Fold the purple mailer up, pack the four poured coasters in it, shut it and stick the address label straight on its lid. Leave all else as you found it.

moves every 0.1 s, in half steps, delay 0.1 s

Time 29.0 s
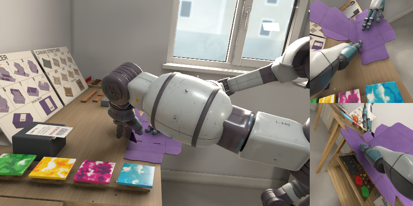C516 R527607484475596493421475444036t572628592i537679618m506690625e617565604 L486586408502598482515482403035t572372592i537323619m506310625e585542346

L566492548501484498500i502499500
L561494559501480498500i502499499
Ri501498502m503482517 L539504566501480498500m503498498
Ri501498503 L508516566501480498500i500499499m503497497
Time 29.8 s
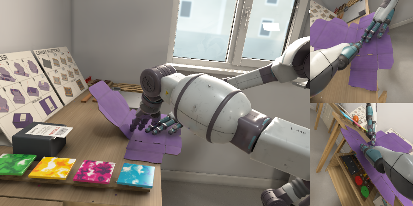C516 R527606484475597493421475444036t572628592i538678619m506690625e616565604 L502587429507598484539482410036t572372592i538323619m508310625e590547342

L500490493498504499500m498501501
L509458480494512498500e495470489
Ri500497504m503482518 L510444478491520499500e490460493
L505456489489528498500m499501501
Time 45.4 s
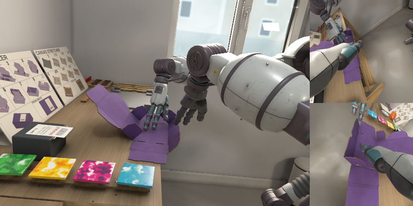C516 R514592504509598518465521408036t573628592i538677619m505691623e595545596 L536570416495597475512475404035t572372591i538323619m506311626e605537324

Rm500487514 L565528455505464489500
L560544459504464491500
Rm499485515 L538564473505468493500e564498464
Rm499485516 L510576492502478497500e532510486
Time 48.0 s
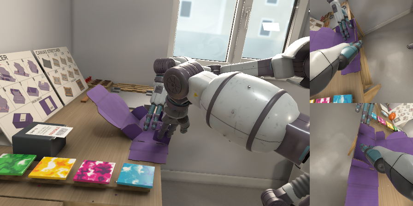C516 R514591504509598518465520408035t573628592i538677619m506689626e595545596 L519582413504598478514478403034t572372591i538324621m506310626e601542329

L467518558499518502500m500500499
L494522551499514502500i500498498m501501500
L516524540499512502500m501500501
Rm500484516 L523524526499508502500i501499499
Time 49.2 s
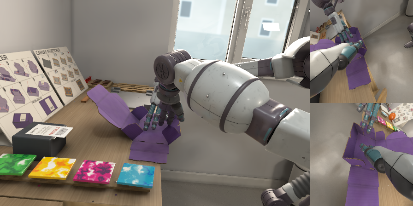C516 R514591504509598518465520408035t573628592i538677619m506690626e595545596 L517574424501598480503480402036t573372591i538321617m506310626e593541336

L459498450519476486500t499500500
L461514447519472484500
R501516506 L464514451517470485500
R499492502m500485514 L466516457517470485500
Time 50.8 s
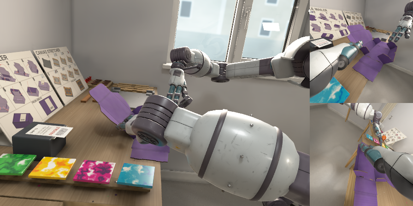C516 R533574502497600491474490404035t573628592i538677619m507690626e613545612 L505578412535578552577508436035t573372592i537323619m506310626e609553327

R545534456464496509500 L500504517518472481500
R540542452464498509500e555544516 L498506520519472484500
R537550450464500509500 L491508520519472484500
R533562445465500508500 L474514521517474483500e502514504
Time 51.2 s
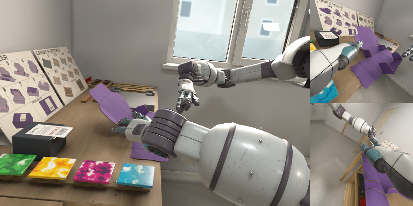C516 R542582491491594466477465409035t573628592i538677619m507690626e624554616 L504579417532565569589504455035t573372592i537323619m506310626e614556325

R526572440465500508500 L456520525516478484500e484516520
R520578436465500508500 L442532542511486491500e463522543
R514572444470500508500 L442538552
R508546467482500505500 L465524537
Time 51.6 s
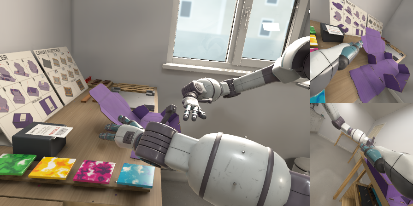C516 R546596477486583445480444420035t573628592i538677619m507690626e633571610 L493584425529556577594500465035t573372592i537323619m506310626e607560333

hold
R503500499 L501498498
hold
R500502500
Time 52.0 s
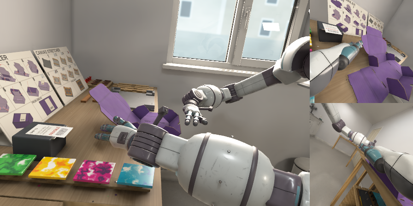C516 R547598476486581443480441421035t573628592i538677619m507690626e634574609 L491585427529557577594500465035t573372592i537323619m506310626e606561334

Lt520513505i499503503m500502501
Lt536549523i496508507m500509505
Lt524590542i494513509m500519506
Lt478618544i494510506m500524503
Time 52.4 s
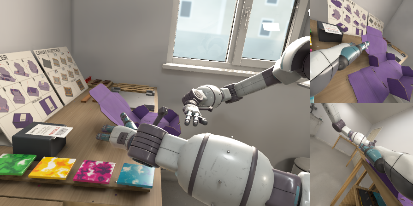C516 R547598476486581443480441421035t573628592i538677619m507690626e634574609 L491585427529557577594500465059t601403608i535329625m506318631e606561334

Lt426617520i497508504m500514499
Lt427580498i499505502
Lt452537489m500503499
Lt481516489
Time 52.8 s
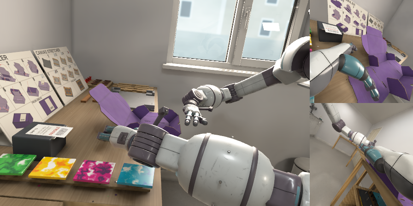C516 R547598476486581443480442421035t573628592i538677619m507690626e634574609 L491585427529557577594500465119t534534639i530340630m506336632e606561334

Lt497508492
Rt507496502i499497504m500499501 Lt494504495
Rt525471518i497485515m499492507 Lt497502498
Rt522435541i495474523m499474520 Lt498500499
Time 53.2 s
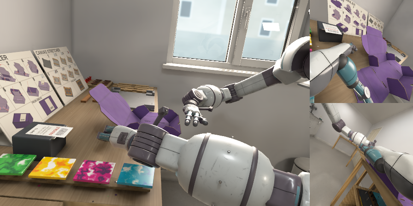C516 R547598476486581443480442421039t583620596i536672626m506687629e634574609 L491585427529557577594500465119t521544631i530341631m506340632e606561334

Rt489404555i494465525m499455524
Rt435393543i495468519m500459518
Rt434423520m500474508
Rt457460502m500485502
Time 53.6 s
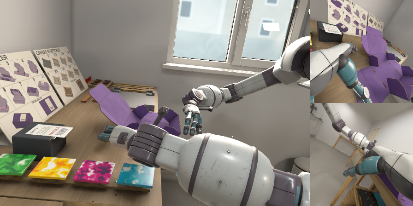C516 R547598476486581443480442421105t555513655i530635651m506641653e634574609 L491585427529557577594500465119t521544630i530341631m506340632e606561334

Rt486483496i500497501
Rt490498499i500495502m500495500 L499500502t500499501i500500501m499501501
R497498508t492505500i500493501m500495500 L488508521501500498500t500495503i500504504m499504504
R494496520499498502500t495509501i500490501m500492500 L474518548504502498500t500493508i500507507m500508507
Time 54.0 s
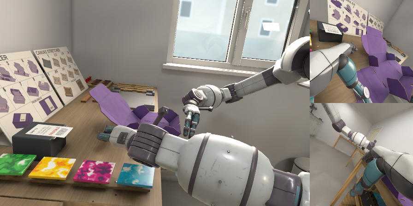C516 R547598476486581443480442421119t525489653i530627654m506630654e634574609 L491585427529557577594500465119t521544631i530341631m506340632e606561334

R486494520t498510500i500490500m500490500 L474520570507504497500t500490510i500510509m500510509
R484492509t499510500i500490500m500490500 L485516575507504497500t500489509i500511509m500511509
R484490499t500510500i500490500m500490500 L505508567504506498500t500489507i500511509m500510509
R485488494t500510500i500490500m500489500 L524502553500510500500t500497502i500502500m500500499e490504515
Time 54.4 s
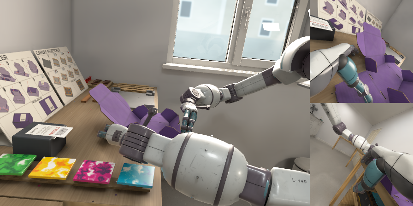C516 R544597479486581443481441422093t521502653i529613655m506618654e634574609 L487589442533553578592500462119t521531642i530353642m506352643e599565344

R482484495t500511500i500490500m500489500 L539498532499510502500t500492503i500506501m499503499e506498492
R476482496t500510500i500490500m500489500 L548492511500506500500t500483506i499512504m499507501
R471478497t500509500i500490500m500490500 L553484497t501478507i499515506m500509503
R468478497t500509500i500489500m500489500 L551476496500498500500t501482505i500511504
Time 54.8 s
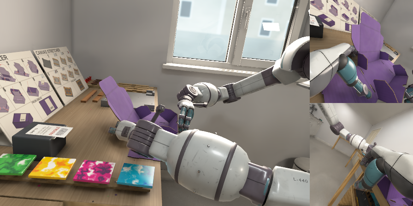C516 R539593478486581443481441422066t521515653i529600655m506603654e630573607 L496587447537553576590500457119t521516648i529364647m506358645e600566344

R470484498t500509500i500495500m500489500e474492492 L543480501500492500500t501487502i500509503m500506502
R477492499t500508500i500495500m500495500 L536490508501486498500i500506503m500504502
R481498499t500502500i500496500m500496500 L533498513501482498500t500497500m500503502
R481496499t500499500i500498500m499500500 L531496512502480501500t499526493i501485496m500493500
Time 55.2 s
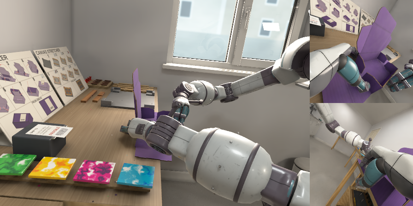C516 R534591477486581443481441421046t521525654i529591655m506592654e625573605 L504585448530553579593499464110t522499652i529372650m506365647e607565335

R487496498t500507499i500494499m499497500 L526498515500474500500i502482494e528476463
R493496495t501515497i500490498m500495499 L516500523500468500500i502486495e517468468
R498498496501500498500t500501500i501501500m500500501 L507498525502468501500i502493497m500498500
R499498497m500502501 L507500525502470501500i501498499
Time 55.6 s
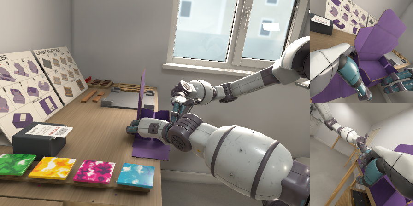C516 R532590477486581443481441421031t522534652i530583654m506587654e623572604 L508584452511553584599500488119t522525645i530352644m506358647e614559326

R499498497i500506501 L504500519500476500500i501501500
Li500503501e504508501
Rm499502500 L499498502i500504502
R498500499 Li500504502
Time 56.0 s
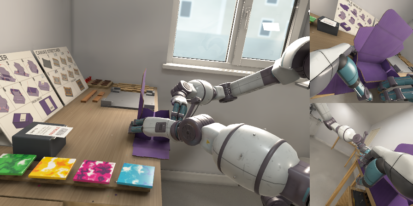C516 R532589476486581443481441421041t521527653i530589655m506589655e623572603 L508584455502553585600499498119t521526645i531353644m506357647e615560326

Li500504502
Li500504502
R498498499m500501500 Lm500502501
R496488499500496500500 L499502504499496502500t500496502m500506504
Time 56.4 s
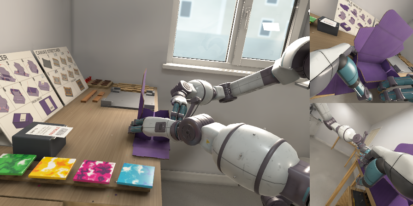C516 R531589476486581443481441421042t521527653i530589655m505589654e623572603 L508584455502553585600499498119t521526645i530356645m506358647e615560326

R491480499500494500500 L498502506499494502500t500493504m500509505
R491484499500496500500 L498502503500496500500t500490506i500501500m500505503
L497500501m500500499
L498500499t500496502m500499499
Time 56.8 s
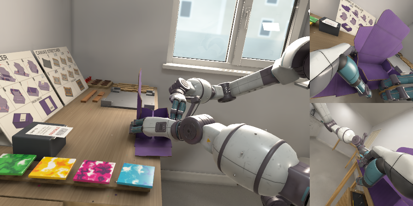C516 R530586476487581442484441421042t521527653i530589655m506589654e621572602 L507584455499553585600499501119t521518650i530357646m506363651e615562327

L498498499t500497500i500503502m500504501
R506500499 Lt500491502i499508504m500508503
R513500499m500499500 Lt500485503i499512504m500509502
R523500499 Lt500483504i500511504
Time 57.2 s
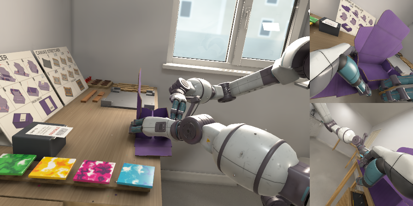C516 R531586476488581442484441421042t521527653i530589655m506590654e621572602 L507584455499553585600500501119t521516650i530360647m506365652e615562327

R529500500 Li500508503m500507501
R522500500
hold
hold
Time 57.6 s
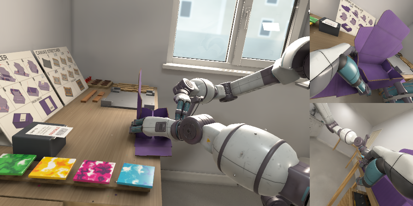C516 R535586476487581442484441421042t521527653i530589655m506589654e624572605 L507584455499553585600500501119t521515651i530361647m506365652e615562327

hold
hold
hold
R503498499 L501498498
R504496498 L503498499
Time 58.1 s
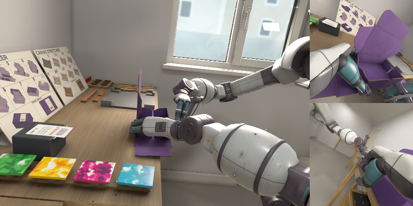C516 R536586476488581442484441421042t521527653i530589655m506589654e624572605 L507584455499553585600500501119t521515651i530361647m506365652e615562327

hold
hold
hold
R516458484511502498500 L501500496501500503500
R527416465521506495500e449420518 L502502489
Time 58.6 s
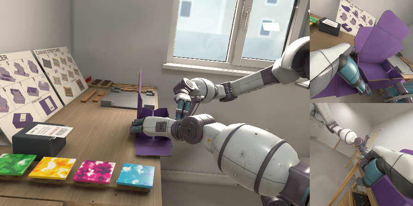C516 R536586476488581442484441421042t521527653i530589655m506589654e624571605 L508584455499553585600500501119t521515651i530361647m506365652e615562327

R513398453526514494500e426408505 L508502481501500503500
R486412449526520491500 L510504475499500504500
R449430448522524493500 L509504472500502507500
R421448448516526494500 L508504474
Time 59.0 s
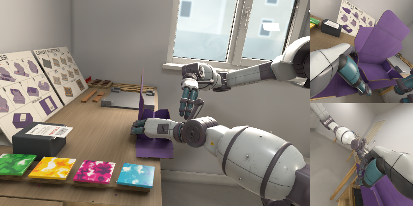C516 R537568467487590459473457414042t521527653i530589655m506589654e610555605 L509584452498553585600503501119t521515651i530361647m506365652e618561325

R416472442509524497500 L510506475501502506500
R421490438504522498500 L510504478
R423498435503516499500 L507504486501500503500
R423498439502512501500e445496428 L502506494499500502500
